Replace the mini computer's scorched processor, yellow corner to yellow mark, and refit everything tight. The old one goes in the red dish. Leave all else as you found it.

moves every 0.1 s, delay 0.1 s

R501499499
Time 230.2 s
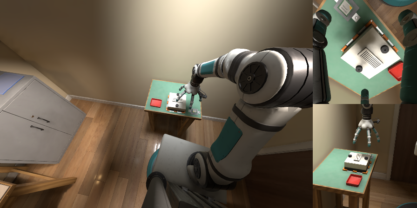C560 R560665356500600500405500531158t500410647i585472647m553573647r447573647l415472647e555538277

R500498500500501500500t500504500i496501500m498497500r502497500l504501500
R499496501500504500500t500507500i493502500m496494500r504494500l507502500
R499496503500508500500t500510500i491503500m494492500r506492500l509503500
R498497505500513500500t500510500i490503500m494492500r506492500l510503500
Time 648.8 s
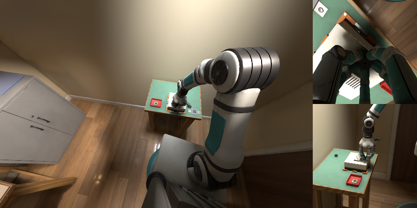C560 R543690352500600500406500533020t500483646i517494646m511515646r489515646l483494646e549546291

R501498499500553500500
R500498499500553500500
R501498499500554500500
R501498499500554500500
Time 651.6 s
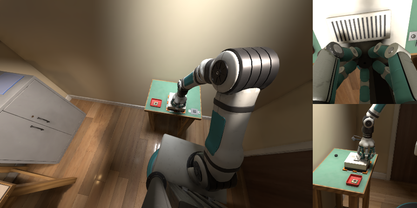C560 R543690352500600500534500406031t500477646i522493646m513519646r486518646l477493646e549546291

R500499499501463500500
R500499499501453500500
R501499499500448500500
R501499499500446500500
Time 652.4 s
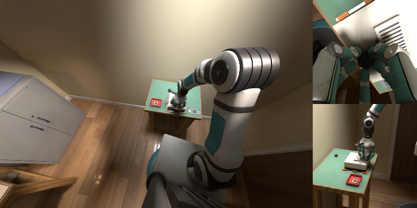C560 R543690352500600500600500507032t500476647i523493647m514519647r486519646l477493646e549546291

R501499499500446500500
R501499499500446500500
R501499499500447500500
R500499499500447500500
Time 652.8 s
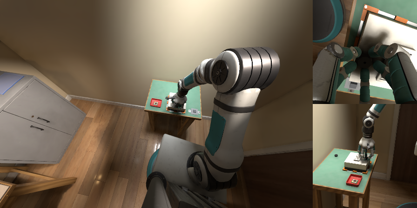C560 R543690352500600500573500569032t500476647i523493647m514519647r486519646l477493646e549546291

R500499499500446500500
R500499499500446500500
R501499499500446500500
R501499498501447500500
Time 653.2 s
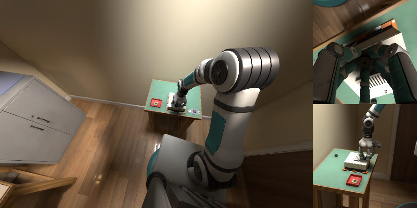C560 R543690352500600500492500600032t500476647i523493647m514519647r486519646l477493646e549546291

R501499498501447500500
R500499499500446500500
R500499499500446500500
R501499499500447500500
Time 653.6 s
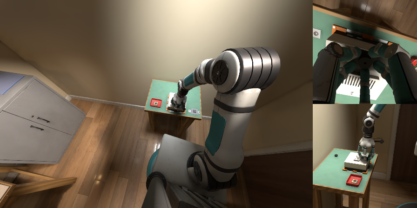C560 R543690352500600500424500565032t500476647i523493647m514519647r486519646l477493646e549546291

R501499499500447499500
R501499499501446500500
R500499499501446500500
R501499499500447500500
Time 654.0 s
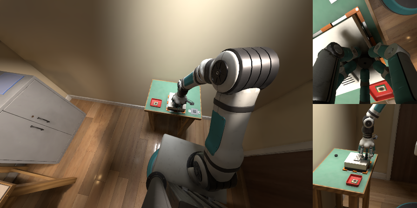C560 R543690352500600500400500492032t500476647i523493647m514519647r486519646l477493646e549546291

R500499499500446500500
R501499499500446500500
R501499498501447500500t500501500i499501500m499499500
R501499499501454500500t500505500i496502500m497496500r502497501l503501501
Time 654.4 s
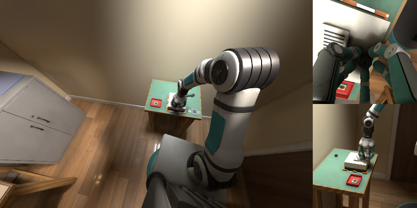C560 R543690352500600500436500423032t500476647i523493647m514519647r486519646l477493646e549546291

R500499499500464500500t500505500i495502500m497495500r504494501l507502501
R500499499500478500500t500505500i495502500m496495500r503496500l505501500
Rt500505499i494502499m497495499r504495499l506502499
R501499499500507500500t500502499i497501498m498496498r502497498l504501498
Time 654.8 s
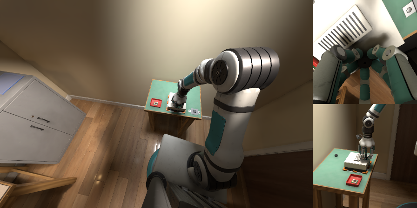C560 R543690352500600500484500401023t500481647i519494647m511516648r488516648l481494647e549546291

R501499499500520500500t500505497i492502496m495493495r505493496l508503496
R501499499500534500500t500507496i489503494m493490493r507490494l512504494
R501499499500545500500r507490494l511504494
R501499499500552500500t500507496i490504494l512504493
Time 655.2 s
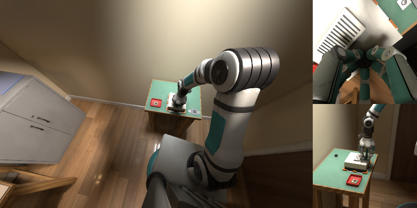C560 R543690352500600500459500409020t500482646i517494647m510514647r489515647l482494647e549546291

R501499499500554500500t500508496i489504494m493490493r507489493
R501499499500554500500
R500498499500553500500
R500498499500553500500
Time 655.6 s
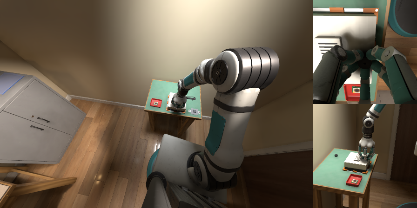C560 R543691352500600500407500464020t500483646i517494646m510514647r490515647l483494646e549546291

R501498499500554500500
R501498499500554500500
R501498499500554500500
R501498499500553500500
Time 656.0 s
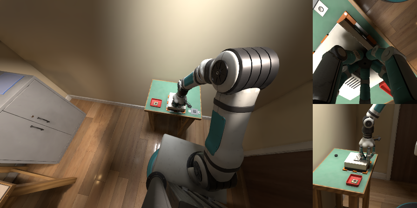C560 R543691352500600500409500541020t500482646i517494646m511514646r490515647l483494646e549546291

R501498499500553500500i489505493r506489493
R501498499500554500500
R501498499501554500500
R501498499501554500500
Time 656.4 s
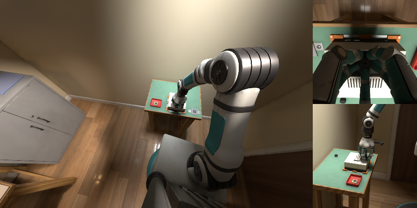C560 R543691352500600500464500593020t500482646i517494646m511514646r490515646l483494646e549546291

R501498499500553501500
R501498499500553501500
R501498499500554500500
R501498499500554500500
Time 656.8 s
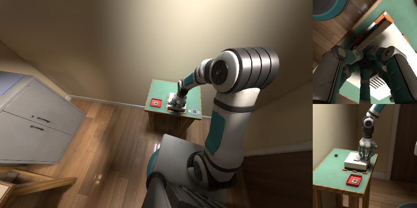C560 R543691352500600500531500595020t500482646i517494646m511514646r490514646l483494646e549546291

R501498499500554500500
R501498499500554500500m492490494r505490494
R501498499500553500500
R501498499501553500500
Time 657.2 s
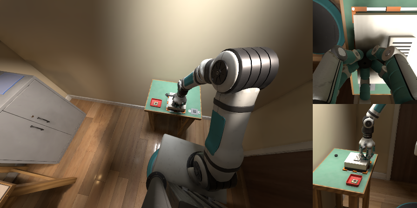C560 R543691352500600500594500535020t500482646i517494646m511514646r490514646l483494646e549546291

R501498499501554500500
R501498499500554500500
R501498499500554500500t500504498i494503497m496495497r503495497l506503497
R501498499500553500500t500499500i500500501m500499500r501500500l501500500
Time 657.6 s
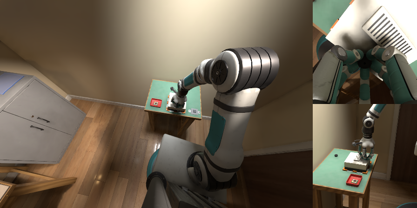C560 R543691352500600500591500458020t500482646i517495646m510514647r489514646l483494646e549546291

R500498498500549500500i501500500m501500500r500501500l499500500
R500498499500539500500t500499500m501501500
R501499499500526500500i501500499r499500499
R501499499500512500500t500499499i501500499m500501499r499500499l499499499
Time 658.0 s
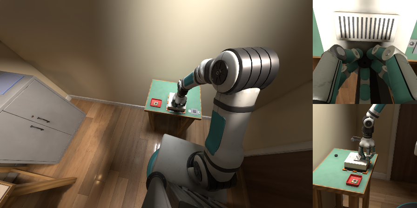C560 R543690352500600500543500410023t500480647i519494647m512515647r489516647l481494647e549546291

Rt500496500i504499500m502503500r497502500l496498500
Rt500496500i503499500m502503500r497503500
Rr498502500
R500499499501495500500t500499500m501502500l499500500
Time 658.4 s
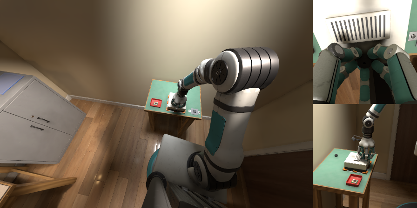C560 R543690352500600500533500406029t500477646i521493646m513517647r487518646l478492647e549546291

R500499499501484500500i501500501r500501500
R500499498500471500500
R500499499500458500500
R501499499500450500500
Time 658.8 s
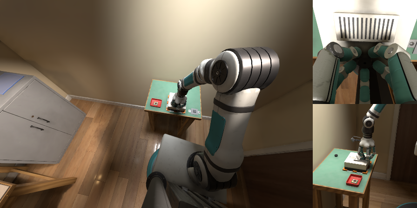C560 R543690352500600500554500416032t500476646i522493647m514519647r486519646l477492647e549546291

R501499499500447500500
R501499499500446500500
R500499499500446500500
R500499499500447500500
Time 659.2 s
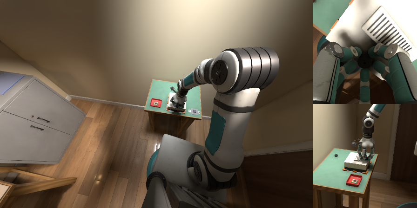C560 R543690352500600500597500476032t500476646i522493647m514519647r486519646l477492647e549546291

R501499499500447500500
R501499499500446500500
R501499499500446500500
R500499499500447500500
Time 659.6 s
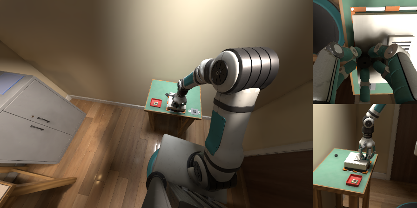C560 R543690352500600500590500543032t500476646i522493647m514519647r486519646l477492647e549546291

R500499499500447500500
R500500498500446500500
R501500498500446500500
R501499499500447500500
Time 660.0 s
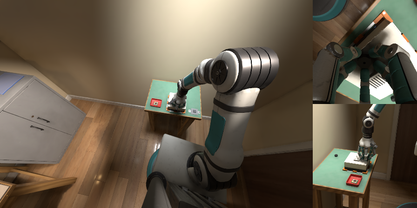C560 R543690353500600500533500594032t500476646i522493647m514519647r486519646l477492647e549546291

R501498499500447500500
R501499499500446500500
R500499499500446500500
R500499499501447500500
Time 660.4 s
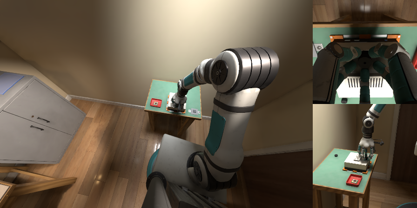C560 R543691352500600500448500585032t500476646i522493647m514519647r486519646l477492647e549546291

R500499499501447500500
R501499499500446500500
R501499499500446500500
R501499499500447500500
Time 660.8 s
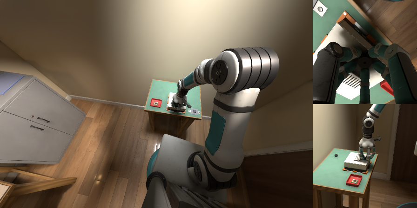C560 R543691352500600500403500523032t500476646i522493647m514519647r486519646l477492647e549546291

R501499499500447500500
R500499499500446500500
R500499498501446500500
R501499498501447500500
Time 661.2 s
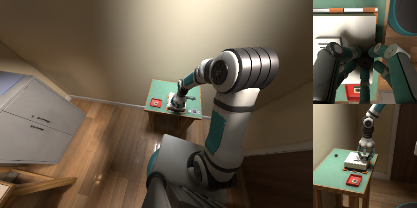C560 R543691353500600500415500448032t500476646i522493647m514519647r486519646l477492647e549546292

R501499499500449500500t500502500i497501500m499498500r501499500l502501500
R501499499500458500500t500505500i494501500m497495500r503496500l505502500
R500499499501469500500i494502500
R500499499501484500500t500505500i494502500m497495500r503496500l505502500
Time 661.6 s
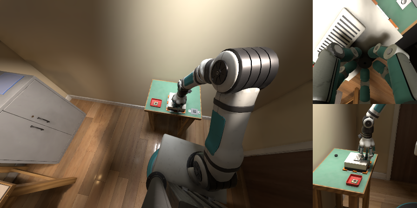C560 R543691352500600500470500405029t500478646i520494647m513518647r487518647l479493647e549546292

R500499499500495500500t500505500i498501499m497496499r503496500l505502499
Rt500499500m499499499r502498500l505502500
R501499499500500500500t500506497i488503494m493491494r506492495l510503495
Rt500511493i481505489m489485489r510487490l516505490
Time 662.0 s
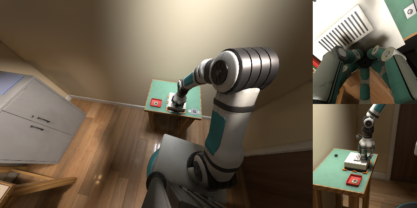C560 R543691352500600500485500401022t500481647i519495647m511515647r489516647l483494648e549546291

Rt500512493i480506489m489484489r510486490l517506489
R501499499500503500500m490485490
R500499499500513500500l516506490
R500498499500524500500i482505490
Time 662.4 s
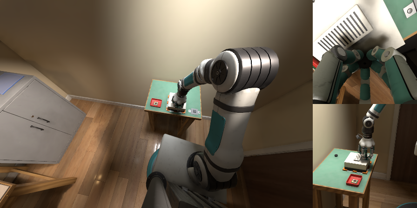C560 R543691352500600500481500402019t500483646i517495647m510514646r490515646l484494647e549546291

R501498499500538500500
R501499499500547500500
R501498499500551500500t500512494i480505489m489485490r509485490l517506489
R500498499500553500500t500514492i477506486m487482487r511482487l520507486
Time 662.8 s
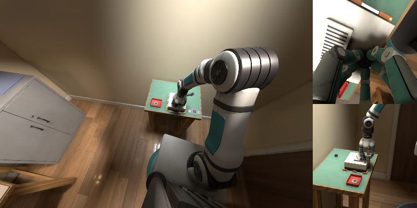C560 R543691352500600500437500422019t500483646i517495647m510514646r490515646l484494647e549546292

R500499499501553500500t500516491i475507484m486480485r512481485l523508484
R501498499501553500500l522508485
R501498499500552500500r512481486
R501498499500552501500i475506484
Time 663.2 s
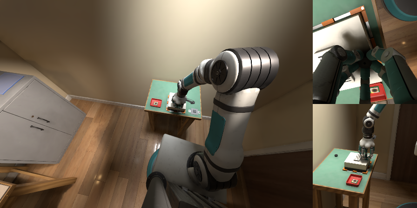C560 R543691352500600500400500498019t500483646i517496647m510514646r490514646l484494646e549546291

R501498499500553501500
R501498499500553500500
R500498499500552500500
R500498499500552500500
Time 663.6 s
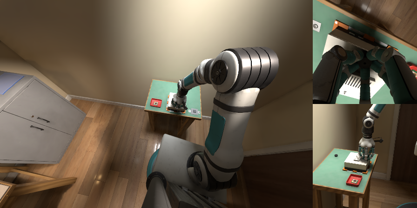C560 R543691352500600500421500561019t500483646i517495647m510514646r490514646l484494646e549546291

R501498499500553500500
R501498499500553500500
R501498499501553500500
R501498499501553500500
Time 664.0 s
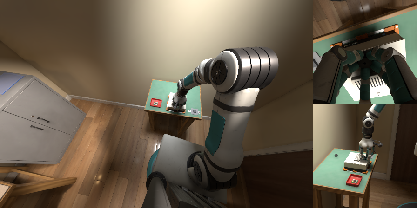C560 R543691352500600500486500599019t500483646i517495647m510514646r490514646l484494646e549546292

R500498499500552500500
R500498499500552501500
R501498499500553500500
R501498499500553500500
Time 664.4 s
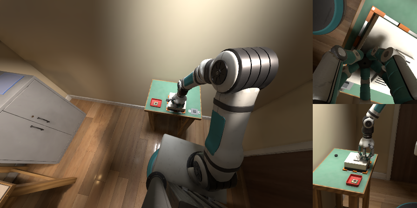C560 R543691352500600500566500575019t500483646i517495647m510513646r491514646l484494646e549546291

R501498499500550500500t500513493i479505487m488484489r509483489l519507488
R501498499500542500500t500511494i482505489m490487491r506486491l516506490
R501498499500534500500l516505490
R500498499500531500500t500512493i481507489m488487490r507485491l518504490
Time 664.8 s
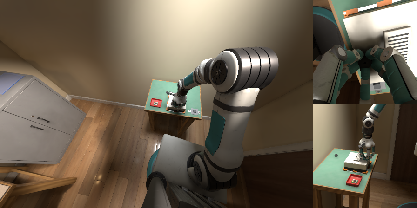C560 R543691352500600500598500518019t500482646i516493647m512512646r491515646l483496646e549546292

R500498499500530500500t500514492i480509487m485486488r508482489l521502488
R501498498500530500500t500515491i479512485m483485486r508480487l523501486
R501498498501530500500t500516491i478513485m482485486r508479486l525500485
R501498499500530500500m481485486
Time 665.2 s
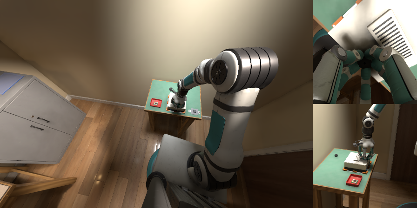C560 R543691352500600500596500474019t500483646i515492647m513511646r491515646l483497646e549546292

R501498499500527500500l525499485
R501498499500516500500i479514485m481486487r508479487
R501498499500506500500r507478487l526498485
Ri479515484m480487486l526497484
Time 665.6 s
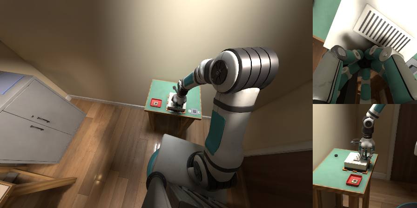C560 R543691352500600500585500447018t500483646i515492647m512511646r491515645l483497646e549546291

hold
Rt500512494i484509490m487489491r507485491l519499490
Rt500504499i495503498m496497498r502496498l506500498
Rt500499500i500499500m501500500r501501500l500501500
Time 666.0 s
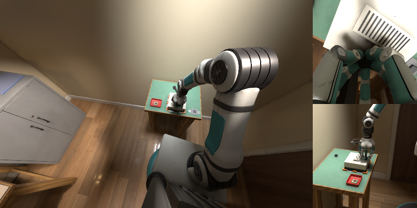C560 R543691352500600500584500446019t500482646i515493647m512512646r490514646l483496646e549546292

Ri501500500r500501500
Rm500501499l500500499
Rt500500499i501500499m500501499r499500499l500499499
Rt500497499i503500499m502503499r498502499l497498499
Rt500496499i504499499m502504500r497503499l496498499
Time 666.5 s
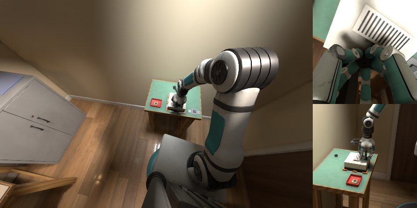C560 R543691353500600500584500446023t500480647i517491647m514513646r490517646l480497647e549546292

Rm502503501
Rt500499500i504500500m501503500r498501500l498498500
Rt500500501i503501501m500503501r499500501
Rt500500501m499503500r499500501
Ri501501500r499500501l500499501
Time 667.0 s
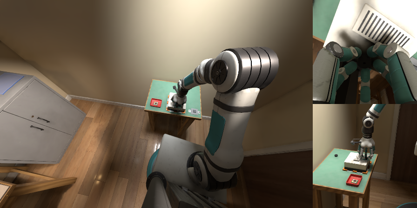C560 R543691353500600500584500446031t500477646i522491647m515518646r487519646l477494646e549546292

Ri500501500m499501500
hold
R500497498t500498500i502500500m501502500r498502500l499499500
R500489498t500497500i503500500l498499500
R502481501500498500500m501502500
R506478509500493500500
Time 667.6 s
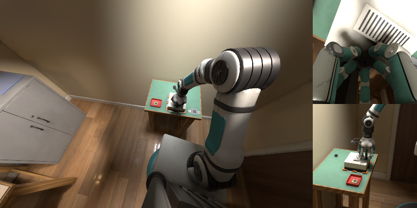C560 R543689352500600500584500446035t500475647i524492647m515520646r485521646l476493647e549545290

R511481518500484500500
R516490526500470500500
R519499532500459500500
R520504534500453500500
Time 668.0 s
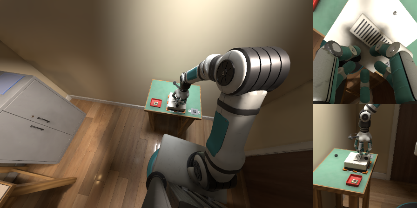C560 R547682360500600500595500468037t500474647i525492647m515521647r484521646l475492647e551545290

R521506534501451500500
R520508533501451500500
R520508533501451500500
R520508533501450499500
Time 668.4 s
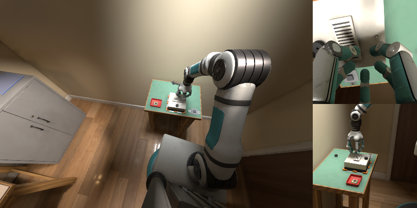C560 R555685375500600500593500537037t500474647i525492647m515521647r484521646l475492647e554553300

R520507533501450499500
R520507533500451500500
R520508533500451500500
R520508533501451500500
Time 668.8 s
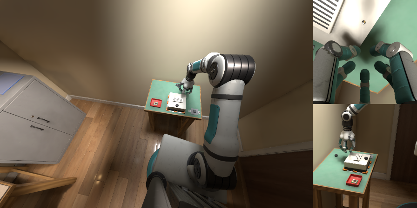C560 R563688389500600500545500589037t500474647i525492647m515521647r484521646l475492647e558563309

R520508534501452500500
R520509535501454500500
R517511530501465499500
R514512521501480499500
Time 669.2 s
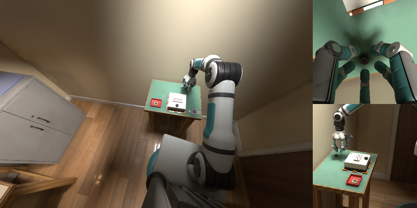C560 R572693404500600500477500597037t500474647i525492647m515521647r484521646l475492647e562576318

R508508511501492500500
R503503503
hold
R500499499500500500500
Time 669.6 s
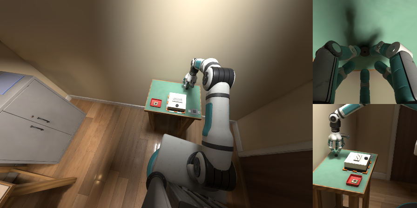C560 R575697410500600500459500591037t500474647i525492647m515521647r484521646l475492647e564585321

R500499499
hold
R500503499
R501510499
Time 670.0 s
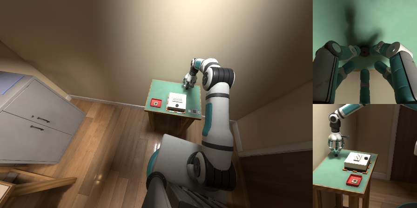C560 R575697411500600500459500591037t500474647i525492647m515521647r484521646l475492647e564585321

R501517499
R501520500
R501517500
R500513499t500501500i499500500l501500500
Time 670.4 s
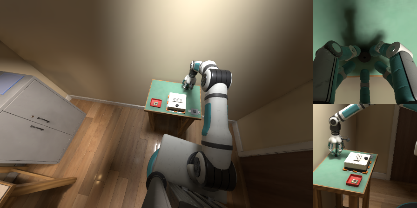C560 R575702411500600500459500591037t500474647i525492647m515521647r484521646l475492647e564589323

R500506499t500504500i496501500m498497500r502497500l505501500
R500502498t500508500i492502500m496494500r504494500l508502500
Rt500510500i490503500m494491500r506492500l510503500
R501499499t500505500i494502500m497496500r503496500l506502500
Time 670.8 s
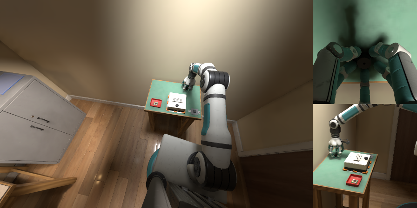C560 R575707411500600500459500591031t500477647i522493647m514519647r486519647l478493647e564592324

Rt500505500i494502500m497496500r503496500l505502500
Rt500503498i496502497m497496497r503496497l505502497
Rt500506496i491503494m494492495r506492495l509503494
Rt500509495i487504492m492489492r508489492l514504492
